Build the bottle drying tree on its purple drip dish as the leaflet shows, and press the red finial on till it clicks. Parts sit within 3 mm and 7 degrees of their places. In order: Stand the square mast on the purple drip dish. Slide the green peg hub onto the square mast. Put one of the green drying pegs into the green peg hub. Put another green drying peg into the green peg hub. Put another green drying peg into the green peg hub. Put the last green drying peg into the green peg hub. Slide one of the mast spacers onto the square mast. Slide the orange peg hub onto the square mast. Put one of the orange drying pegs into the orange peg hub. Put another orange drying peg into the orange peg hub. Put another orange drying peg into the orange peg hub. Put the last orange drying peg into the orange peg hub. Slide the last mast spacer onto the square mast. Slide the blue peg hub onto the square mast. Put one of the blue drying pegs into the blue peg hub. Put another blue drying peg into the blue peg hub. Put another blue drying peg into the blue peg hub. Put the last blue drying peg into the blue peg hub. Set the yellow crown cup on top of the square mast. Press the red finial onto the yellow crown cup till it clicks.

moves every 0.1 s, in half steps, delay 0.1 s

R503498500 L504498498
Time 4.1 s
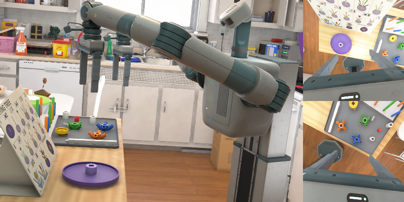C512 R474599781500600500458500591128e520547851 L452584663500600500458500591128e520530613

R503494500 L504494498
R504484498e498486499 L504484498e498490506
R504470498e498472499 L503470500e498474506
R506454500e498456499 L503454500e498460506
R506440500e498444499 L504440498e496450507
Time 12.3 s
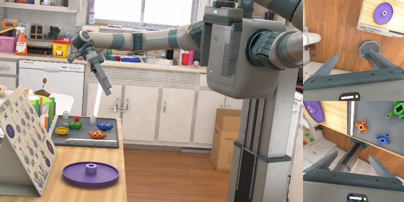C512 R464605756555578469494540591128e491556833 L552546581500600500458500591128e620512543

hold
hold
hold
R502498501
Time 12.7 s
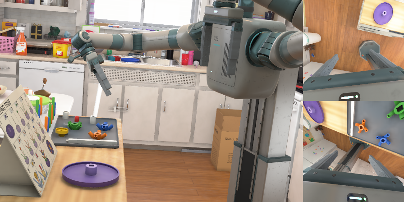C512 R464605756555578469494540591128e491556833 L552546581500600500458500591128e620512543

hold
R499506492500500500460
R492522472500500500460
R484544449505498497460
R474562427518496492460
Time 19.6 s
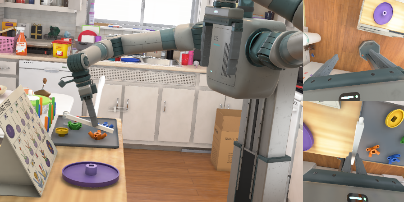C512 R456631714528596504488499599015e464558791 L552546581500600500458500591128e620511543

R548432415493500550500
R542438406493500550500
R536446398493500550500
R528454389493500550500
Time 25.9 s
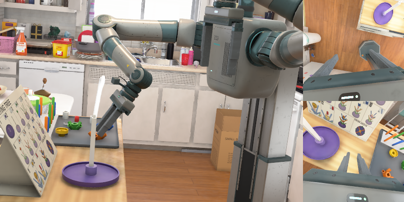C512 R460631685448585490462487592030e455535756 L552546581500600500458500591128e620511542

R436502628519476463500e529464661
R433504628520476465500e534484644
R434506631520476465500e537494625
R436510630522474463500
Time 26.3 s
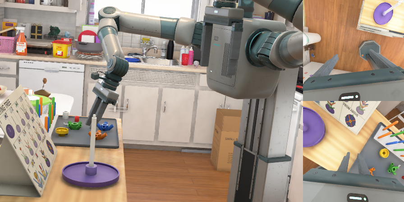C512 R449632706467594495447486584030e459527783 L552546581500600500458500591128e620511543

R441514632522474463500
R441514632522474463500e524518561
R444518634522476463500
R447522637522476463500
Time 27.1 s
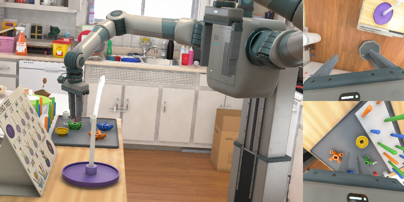C512 R429638750508599515423497563030e466532803 L552546581500600500458500591128e620511542

R462520592508492491500e497512497
R472518566504496495500e500512497
R484512539
R494510519
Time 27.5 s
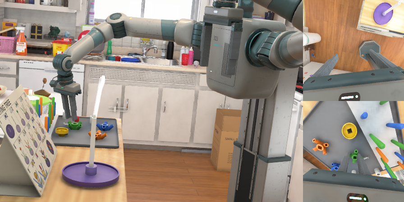C512 R422642766515597520419500558030e466535803 L552546581500600500458500591128e620512543

R499506507
hold
R500500500
hold
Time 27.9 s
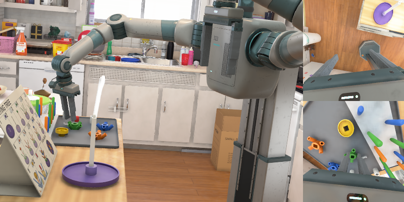C512 R421644768515597521419500558030e467536803 L552546581500600500458500591128e620511543

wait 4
R504498498
hold
hold
hold
R503522500
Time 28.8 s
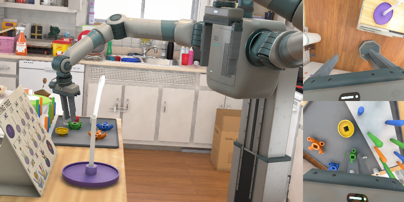C512 R421644768515597521419500558030e466536803 L552546581500600500458500591128e620511543

R504544498
R504558498
R503554497
R503538497
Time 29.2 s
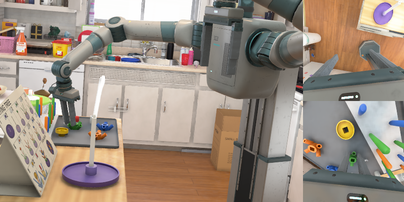C512 R421651767515597521419500558030e466539802 L552546581500600500458500591128e620511542

R503518500
hold
R502498501500498500470
hold
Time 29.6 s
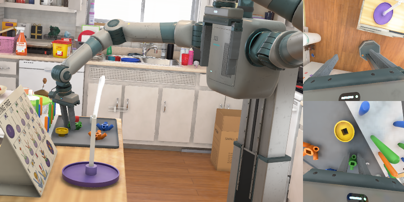C512 R421654767515597521419500558030e465542800 L552546581500600500458500591128e620511543

hold
hold
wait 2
R503484500
R503470497
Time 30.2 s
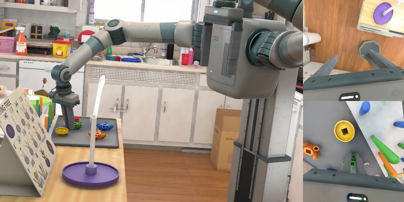C512 R421654767515597521418500557016e465542800 L552546581500600500458500591128e620511543

R505458486e498476499
R511454467500504500500e492472485
R517444435500508500500
R523434406500514500500
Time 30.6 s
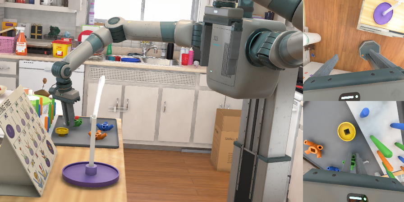C512 R422649765515597521418500558015e465539800 L552546581500600500458500591128e620511542

R528426386500520500500
R530422378501524498500e477468438
R528422373501528498500e477464432
R530424372501528498500e475466422
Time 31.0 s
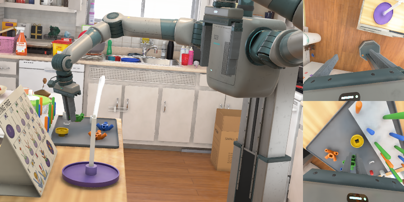C512 R426638749516597520424500565015e463533794 L552546581500600500458500591128e621511542

R531428370498530499500e476472421
R532432369498530499500e479472418
R532436366498530499500e482476415
R531440365498528499500e484476409
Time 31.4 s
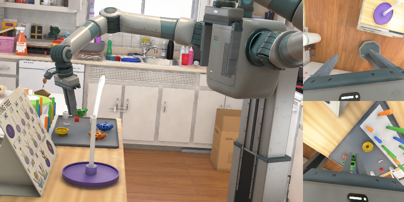C512 R430626727520597517436500577015e459528782 L552546581500600500458500591128e620511542

R532444363500528500500e486478403
R530448362500528500500e491480401
R533448362500530500500e493484401
R533450362498530499500e498484400
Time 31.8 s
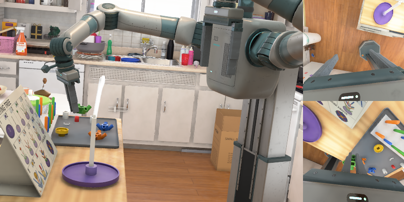C512 R436616702523596513452500587015e456523763 L552546581500600500458500591128e620512543

R532450363497530500500e500484397
R530450362497528500500e506482393
R530448362499528502500
R530446362500528500500
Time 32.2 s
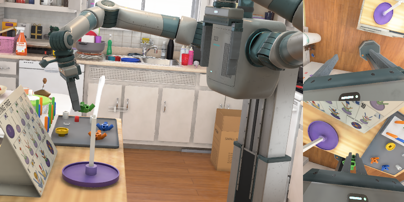C512 R440609681525596509465500594015e457520751 L552546581500600500458500591128e620512543

R531446365500530500500
R529448366498528499500e525490384
R528452373497524500500
R525458384499518502500
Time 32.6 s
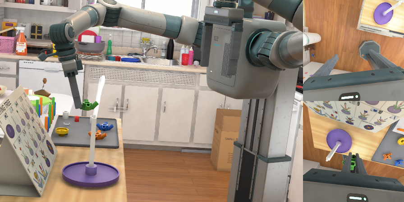C512 R445601658526596505481500598015e459518733 L552546580500600500458500591128e620511543

R522468408
R517478432499506502500
R510492464
R505500486
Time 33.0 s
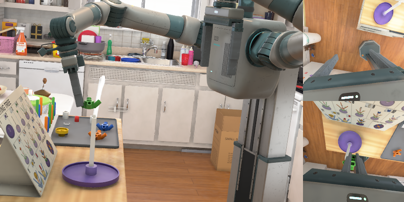C512 R449595641526597503489500599015e464517717 L552546580500600500458500591128e620511543

hold
hold
hold
hold
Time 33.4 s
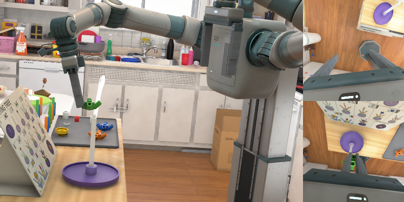C512 R449595639526597502490500599015e465517716 L552546581500600500458500591128e620511543

hold
hold
R500498506
R501498508
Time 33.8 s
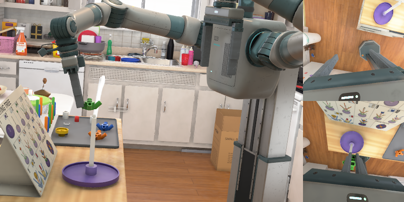C512 R449595639526597502489500599015e465518715 L552546580500600500458500591128e620511543

hold
hold
hold
hold
R514504493500502500500
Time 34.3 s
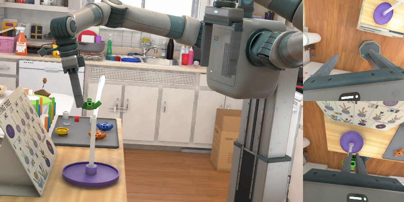C512 R449595639526597502489500599015e465517716 L552546580500600500458500591128e620511543

R523508486502504501500
R530512481504504501500
R529512482503504503500
R521516489
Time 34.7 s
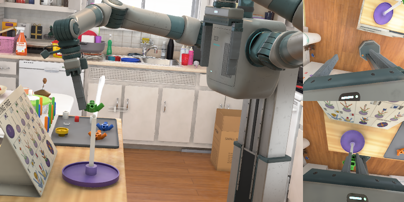C512 R453597636525597504491498600015e466518713 L552546580500600500458500591128e620511543

R511522496500502500500e506508484
R506526502e503514487
R502528504
R502538504
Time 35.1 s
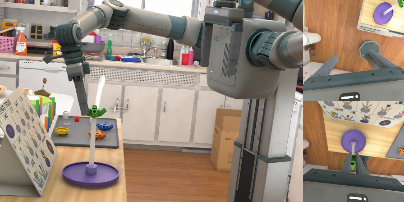C512 R454601635525597504492498600015e466519712 L552546580500600500458500591128e620511543

R502552504
R503572503
R503588503
R500600503499500502500
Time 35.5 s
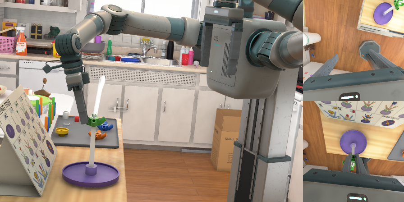C512 R454610635525597504492498600015e466524712 L552546580500600500458500591128e620511543

R500604503e504566480
R502606504
R503604503
R503600503
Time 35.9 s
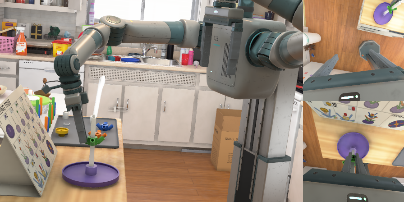C512 R454630635525597504492498600015e466537709 L552546580500600500458500591128e620511543

R503590503
R502572504
R502554504
R502530504
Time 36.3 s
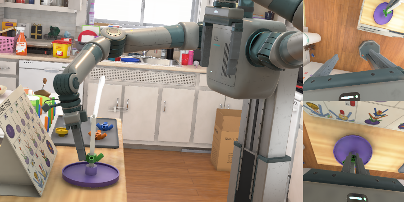C512 R454642635525597503492499600015e468545707 L552546580500600500458500591128e620511543

hold
R502502504
hold
hold
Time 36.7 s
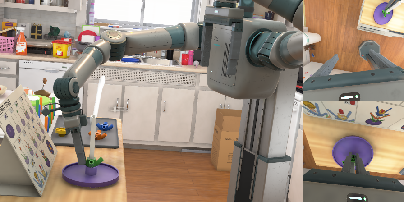C512 R454645635525597503492499600015e468548707 L552546581500600500458500591128e620511543

R502502504500500500515
hold
hold
hold
hold
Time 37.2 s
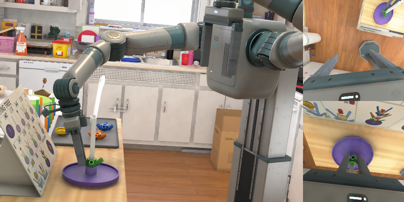C512 R454645635525597503492499600030e468548707 L552546580500600500458500591128e620511543

hold
hold
R496474502e504482490
R490454502e501470490
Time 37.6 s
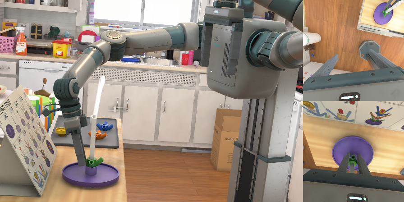C512 R454645635525597503492499600030e468548707 L552546580500600500458500591128e620511543

R487444502e499466492
R488450508e497478500
R481460528
R471466554
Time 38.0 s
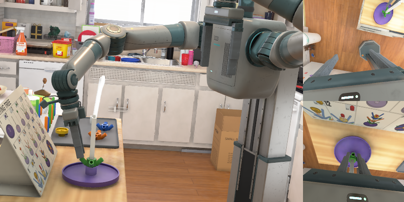C512 R452637636525597503492499600030e468543707 L552546580500600500458500591128e620511543

R458470588499496502500
R447470613499492502500e464466590
R441468629499482504500
R438468635498474506500
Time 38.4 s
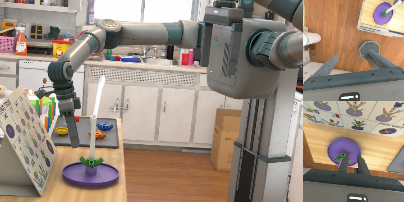C512 R444633649524597503490499599030e462538718 L552546581500600500458500591128e620511543

R438470637496468507500
R437470636495466509500e478474611
R438472637495466509500e485472614
R440472639495464509500e489476610
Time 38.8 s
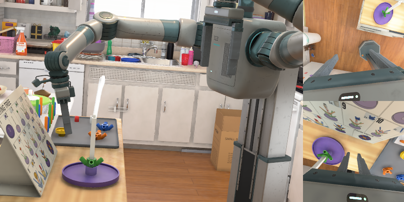C512 R434628671519598504472501596030e457532738 L552546580500600500458500591128e620511543

R441474640495464509500e495476610
R443474638495464509500e499484608
R444478640496466507500e506488609
R444478640496466507500e512488608
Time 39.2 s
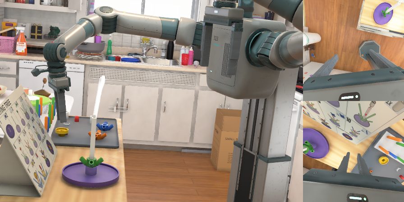C512 R424624693513599504453502588030e456527757 L552546581500600500458500591128e620511543

R446482641495466509500e514490605
R446484641495466509500e518494604
R448486641495466509500e522500602
R448488641495466509500e525502596
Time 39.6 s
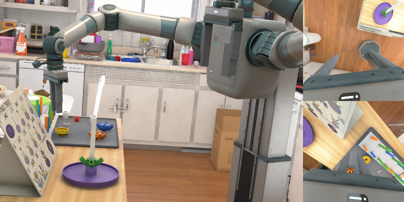C512 R414621716507600503437502578030e458525776 L552546581500600500458500591128e620512543

R450492642495466509500e529506594
R451496641495466509500e528510586
R454498635496472507500e526514573
R459502626498478506500e525514562
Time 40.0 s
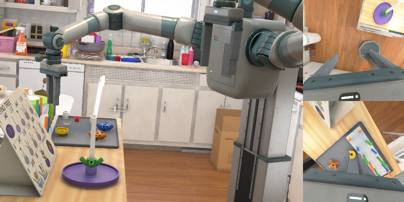C512 R406620739502600500423501564030e462526793 L552546581500600500458500591128e620512543

R467508601
R477514575
R489516543502498501500
R496514520
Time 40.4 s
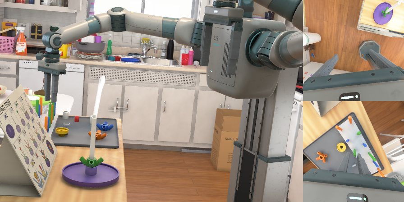C512 R400622755500600499419501558030e466528802 L552546581500600500458500591128e620511543

hold
hold
hold
hold
R502498501
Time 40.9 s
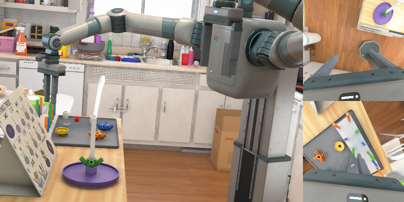C512 R399623757500600500418500558030e466529803 L552546581500600500458500591128e620511542

R502500501
R503514500
R503530500
R503544500
R503548500
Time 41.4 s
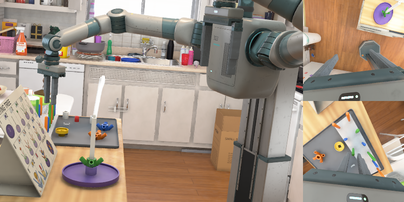C512 R399625756500600500418500558030e466530802 L552546581500600500458500591128e620511542

R504544498
R504536498
R503522500
hold
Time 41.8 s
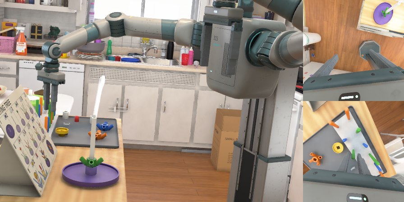C512 R399633756500600500418500558030e465534801 L552546581500600500458500591128e620511542

hold
R502498501499500502470
hold
hold
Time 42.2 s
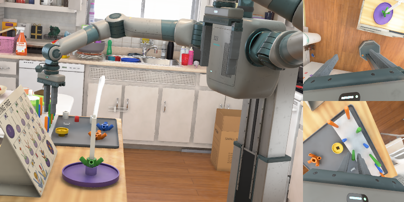C512 R399634756500600500418500558012e465535801 L552546581500600500458500591128e620511542

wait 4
R503498500
R504498498
R503498497
hold
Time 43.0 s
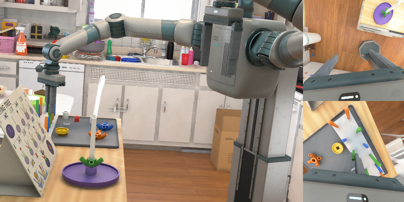C512 R400634756500600500418500558012e465535801 L552546581500600500458500591128e620511542

hold
R503478500e497486495 Le494500500
R503458500
R505448497
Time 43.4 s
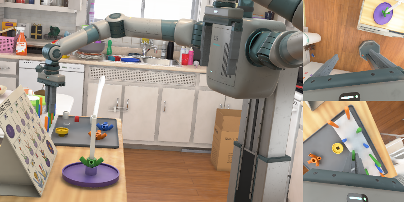C512 R400634756500600500418500558012e465534801 L552546581500600500458500591128e620511542

R513452488
R530452468
R549446444498498499500
R564436421492494501500e506466508
